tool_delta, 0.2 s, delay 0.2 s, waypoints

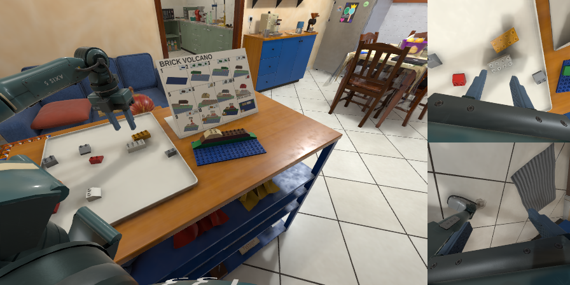R 281 810 -277, -22 90 -37, 21 -33 -92, 110. L -299 327 497, 8 100 2, 99 -8 -7, 46. Base. Head 30 39. Camera 1292, 0 63 78, 100 0 0

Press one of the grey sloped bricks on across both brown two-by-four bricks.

R500500500 L481390498508499452500 B500500500 E496500
